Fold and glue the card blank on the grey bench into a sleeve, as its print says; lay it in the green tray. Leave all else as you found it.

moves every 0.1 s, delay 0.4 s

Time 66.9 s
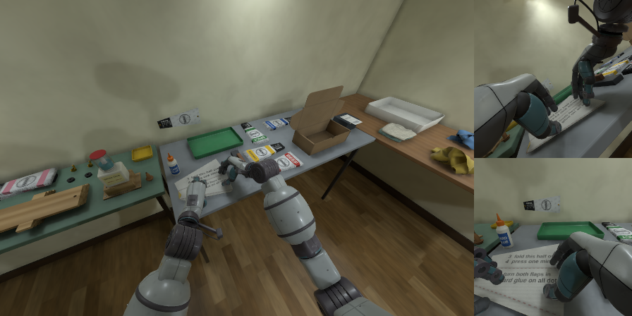C543 R483648377443582498479488597047t521524653i530592654m506591654e571650259 L467644351496576564505565424020t521463654i530422655m506422654e425656197

hold
Rt494496499m499502501
hold
Rm499502501 L499502502
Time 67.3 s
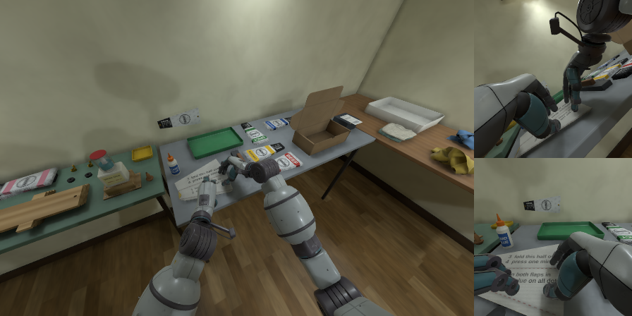C543 R483648377443582498479488597047t521524654i530592654m506591655e571650259 L472644351496576564505565424019t522462653i530422655m506422654e423656200

L499503503
Rm499503501
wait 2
L501509500
L502516500499499500500
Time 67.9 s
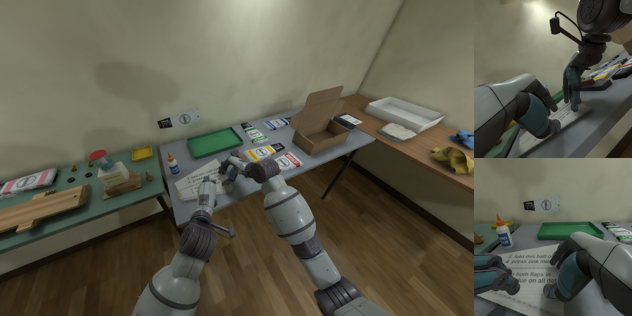C543 R483648377443582498479488597047t521524653i530592654m506592655e571650259 L472645351497576564504564424019t522462653i530422655m506422654e423656200

L501514504
L500505510e500501507
L498499510e496500510
L499496507e496500509
L499495506
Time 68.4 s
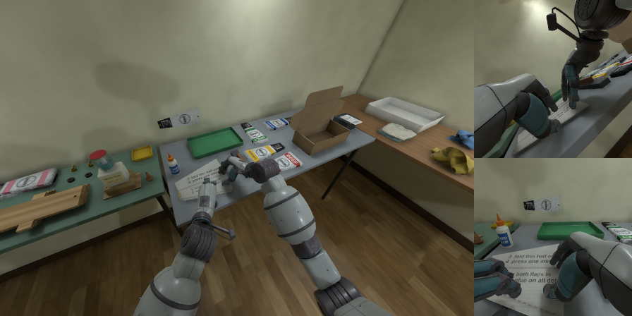C543 R483648377443582498479488597047t521524653i530592654m506592654e571650259 L472649351496577564505564423019t522462653i530422655m506422654e425656199

L499495508t500499500
L498496510
L498499510
L498502511t500497500
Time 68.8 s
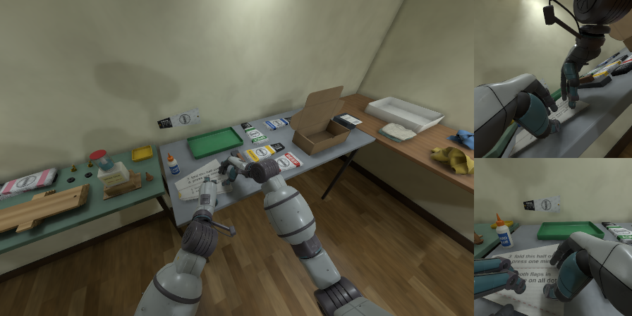C543 R483648377443582498479488597047t521524653i530592654m506592654e571650259 L472648354496577564505564423019t521462653i530422655m506422654e424656202

L498504511t500497500
L498506509
L499508506
L500509503
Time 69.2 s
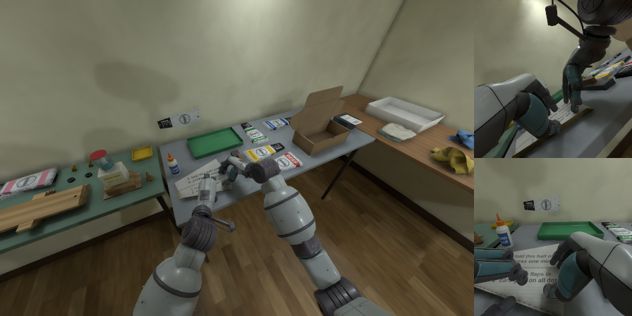C543 R483648377443582498479488597047t521524653i530592654m506592654e571650259 L471646357496577564505564423019t521462653i530422655m506422654e423656206

L500510501t500501500
Rt494495500 L500511500t500503500
L500511500
L500509500t500506501
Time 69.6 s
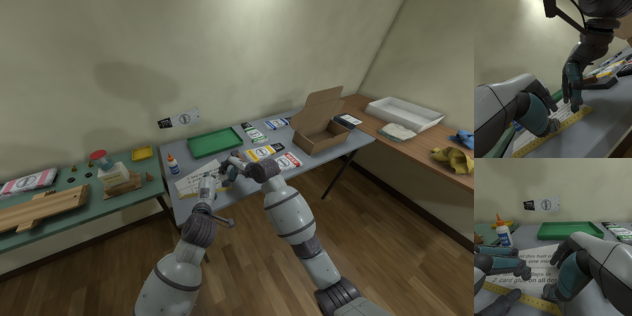C543 R483648377443582498479488597047t521524653i530592654m506592654e571650259 L471648360496577564505564423016t521459653i530422655m506422654e424656207

Rm498502502 L500507501t500509502
Lt500511503
L499505502t500513503
L492505500t500514503
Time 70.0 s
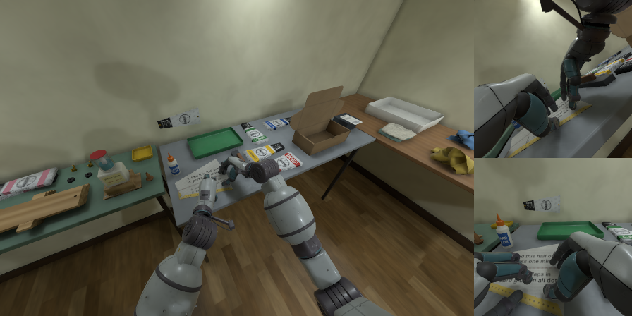C543 R483648377443582498479488597047t521524653i530592654m506592654e571650259 L471650359496577564505564423012t521455651i530422655m506422654e425656205

L485506499t500516504
Rm499503502 L480506497t498517504e481496493
L479506497t495518504e479495493
L478507497t493518503e480495492
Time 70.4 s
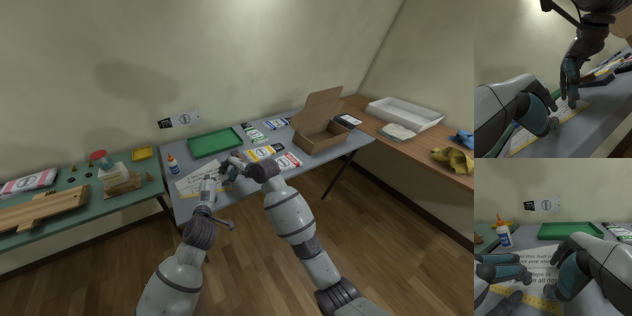C543 R483648377443582498479488597047t521524653i530592654m506592655e571650259 L470650359496577564505564424012t523455651i530422655m506422654e424656205

L479507497t491519503e482495492
Rt494495501 L478507497t490520503
R500512500m499502501 L478508498t489521503
L478508498t488521502
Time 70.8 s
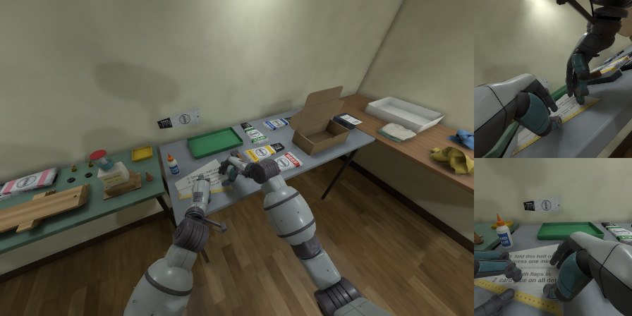C543 R483648377443582498479487597047t521524653i530592654m506592655e571650259 L463650357497576564506564424013t527456652i530422655m506422654e417655203

L478509498t487522502
L477509498t487523502
L478509497
Rt494494499 L477509497t488524502
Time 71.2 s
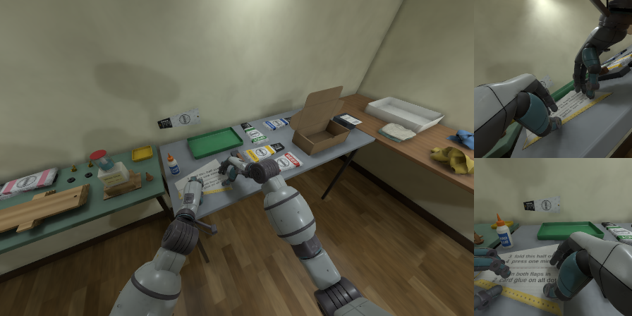C543 R483648377442582498479488597046t521525654i530592654m506592655e570650259 L455650356497576564506564424014t525458653i530422655m506422654e410652200

Rt494493499m498501500 L477509498e481492492
L477510498t489524502e481492492
L478510498499500502500t489525502e484492492
L485510499e491495493
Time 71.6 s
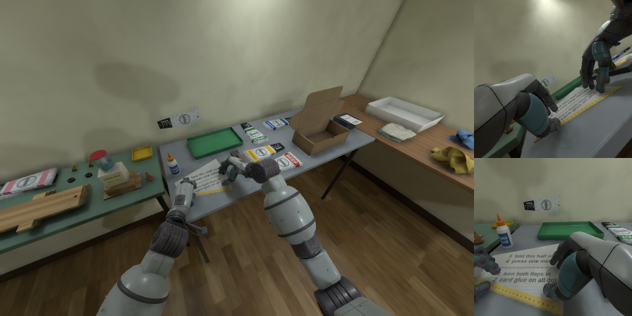C543 R483648377442582497479488597046t521525654i530592654m506593655e570650260 L447649354497576564506564424015t522459652i530422655m506422654e404650197

Rt497496501m499501501 Lt489525502e497498496
Rt500502500i500497500m500499500 Lt489525502
Rt500507500i500495500m500498500 Lt490526502
R500510501t500506499i500495499
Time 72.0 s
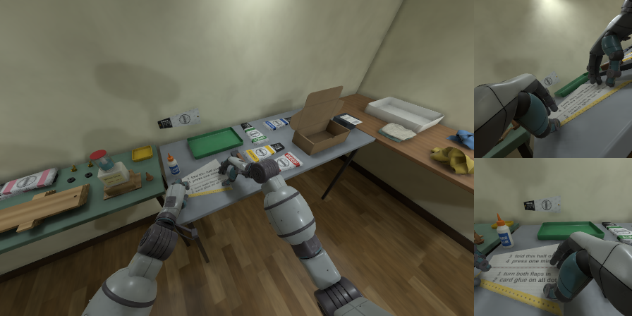C543 R483648377442582498479488597047t521524653i530592654m506593654e571650260 L440649353497576565505565424016t522459653i530422655m506422654e397647195

R499504501t499503500i500500499m499498500 Lt492527502
R499497501t499495500i500506500m499501500 Lt493527502
R499491501t499490501i500509501m499503501
R498486500499499500500 Lt494527502
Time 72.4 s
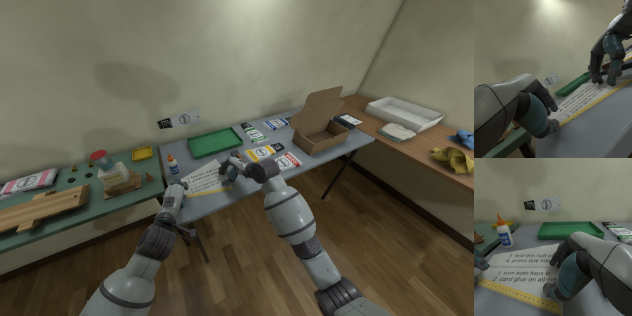C543 R483649377443582498478488597041t523529653i530587654m507593654e571650259 L440649353497576565505565424017t519460653i530422655m506422654e397647195

R490488496501497500500
R480492491503496500500m500501500 Lt495526502
R466497485505493500500e500499502 Lt496526502
R458500480506491501500e507497506
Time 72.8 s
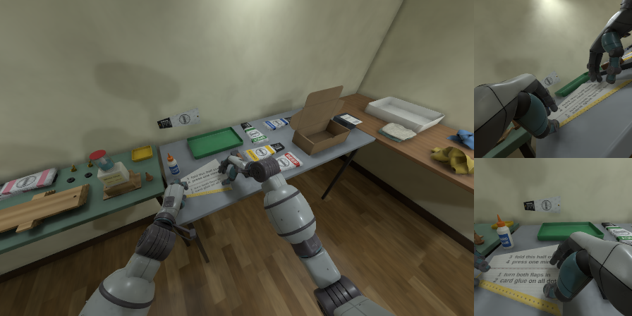C543 R483645376443582497478489597053t521522653i530595655m506595655e570650261 L440649352497577564505564424017t519461653i530422655m506422654e397647195

R461501481506491501500 Lt496526503
R469502484505492501500 Lt496526503
R481501492 Lt497526503
hold
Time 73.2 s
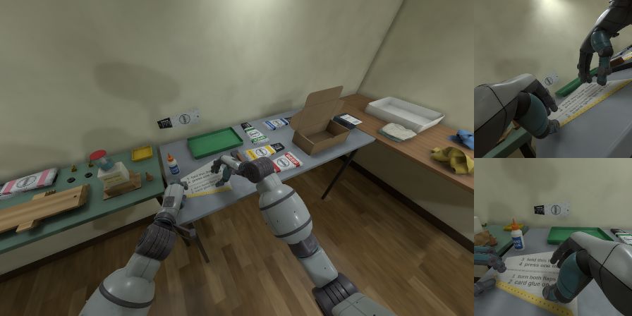C543 R471643371443582497470482594055t521520654i530596655m506596655e571649262 L440649353497576564505564424018t520461653i530422655m506422654e397647195

R499502501 Lt497526502
Lt498525502
hold
hold
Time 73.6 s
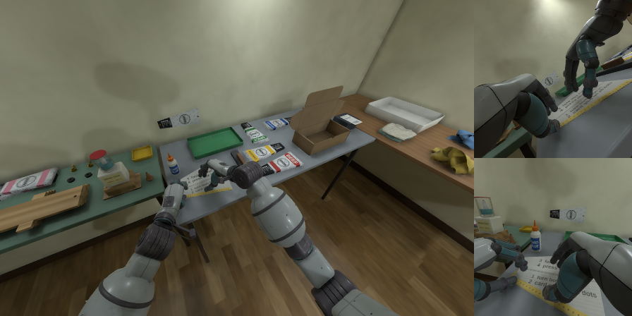C543 R462643367443582497463478590055t521520654i530596655m506596655e569649263 L440649353496576564505564424018t520461653i530422655m506422654e397647195

R499502502
Lt499525503
R499502502
hold
hold
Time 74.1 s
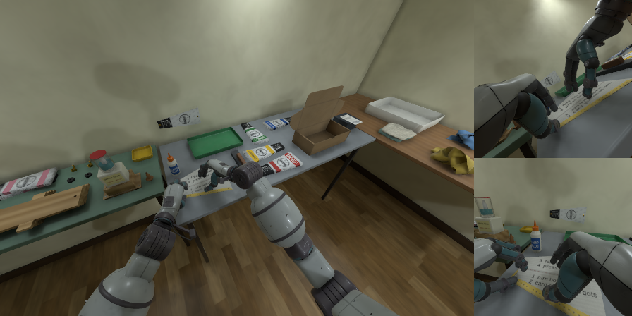C543 R462643366443582497463478590055t521520654i530596655m506596655e569649262 L440649353496577564505564424018t520461653i530422655m506422654e397647195

Lt499525503
R500505501
R500512501 Lt500525503
R499517501
R499518501
R499514501
R499512501 Lt500524503
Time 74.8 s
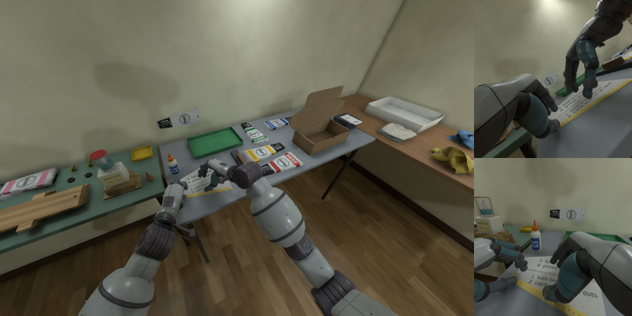C543 R462644367443582497463478590055t521520654i530596655m506596655e569650262 L440649353496577564505564424018t521461653i530422655m506422654e396647195

Rt496497500
Rt494496500
R503510502t493495500 Lt501524503
R511510504
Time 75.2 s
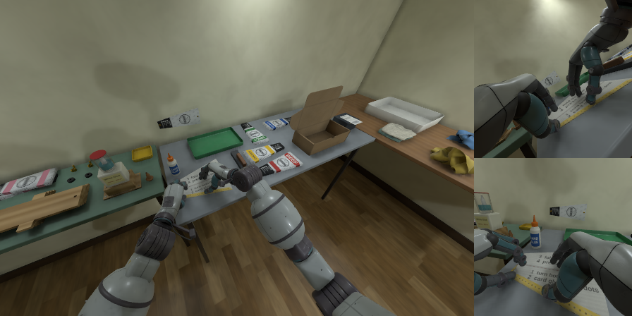C543 R462648367443582496463478590053t525523653i530596655m506596655e570650261 L439649353496576564505565424018t521461653i530422655m506422654e396647195

R519509506t491494500
R524507507t487492500
R525507507t485492500
R525507507t484491500
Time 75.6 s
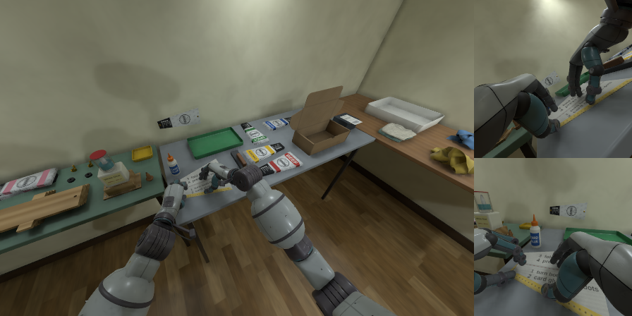C543 R463648367443582496463479591052t528524653i530596655m506596655e571650261 L440649353496576564505565424017t521460653i530422655m506422654e397647195

R525508508t482490500
R525508508t481490499
R525509507t480490499
R525509507t479490499
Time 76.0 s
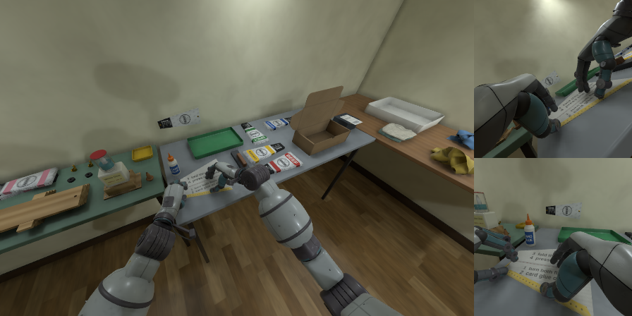C543 R472648369442582496464479591052t529524653i530596655m506596655e578648261 L440649353496576564505565424017t522460653i530422655m506422654e397647195

R525509507t479490498
R525510507t478490498
R520510506t478490498 Lt499524503
R511510504501499499500t478490498
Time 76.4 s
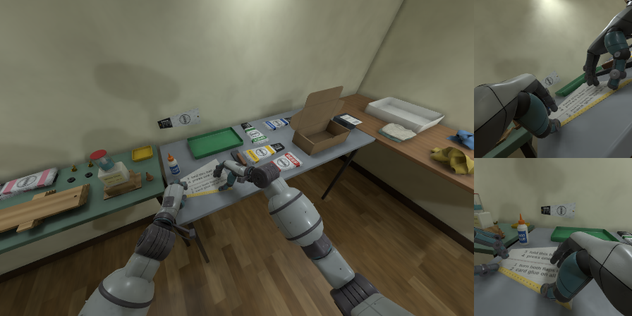C543 R480648371442581496464479591053t527522653i530596655m506596655e583647261 L440649353496576564505565424017t522460653i530422655m506422654e397647195

Rt478489498
Rt478489497
hold
R502512502t479490497 L500510502t499524502
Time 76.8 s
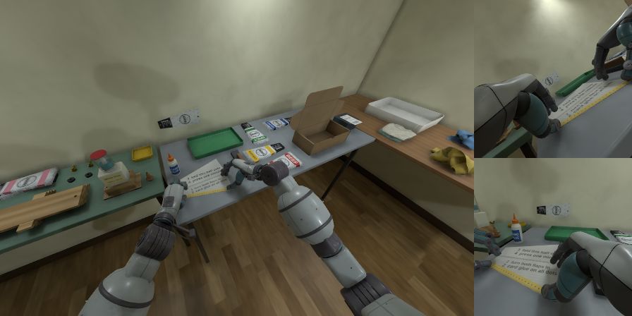C543 R489648373442581496464479591054t524521653i530596655m506596655e590645261 L440649353496576565505565424017t522460653i530422655m506422654e397647195

L500507502
Rt480490498 L500504502
L500501502t498524503
R500510501 L500493501500499499500t499527502i500495500m500495500
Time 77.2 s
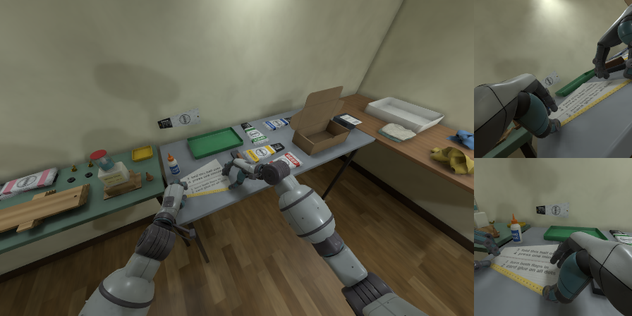C543 R489647373442581495464480591055t521520653i530596655m506596655e590645261 L440649353496576564505565424017t522460653i530422655m506422654e397647195

R498507501 L499480501500498498500t499530501i500491500m500491500e495499506
R495503501t481491498 L498472501502495494500t499527498i500489500m500489500
R494500500t483492498 L496470502504491488500t500510498i500489500m500489500
R495496500t487494498 L495473502506487482500t500493499i500489500m500489500
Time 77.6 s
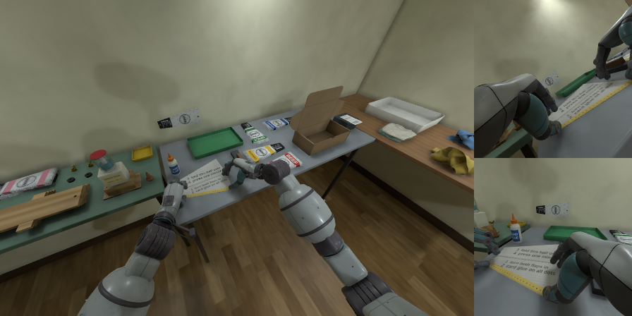C543 R489647373442582495464480591056t520519653i530596655m506596655e590645261 L440647353496576564506565424030t521472654i530421655m506421654e397647196

R498490500t492496499 L495472502508485480500i500489500m500489500
R504484499502501501500t495493499i500505500m500505500 L493474501509484479500t501494500i500490500m500490500e558515499
R516480498503504502500t511496501i500509500m500509500 L491477499509484478500e542509502
R529482496504507504500t515499502i500509500m500508500 L485483496508484478500e527505500
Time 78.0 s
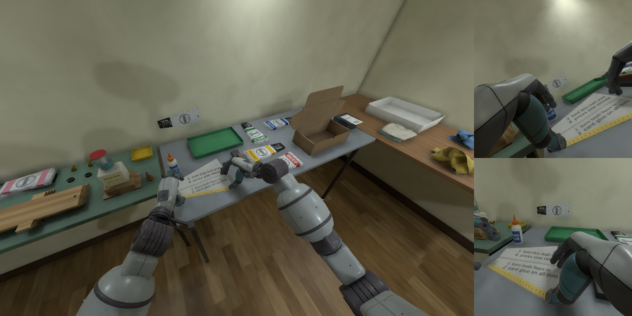C543 R487645372443582495464480591061t508514652i530596655m506596655e589645262 L439635353501574568525565429065t521493653i530407655m506407655e406651196

R540486495505510505500t515501502i500505500 L480490492508484479500e519503495
R546490495506512506500t508502501 L476497490508483479500e514501491
R547492495506512506500 L474501488509483479500e510500490
R547492495506512506500 L476506493509484479500e509501495
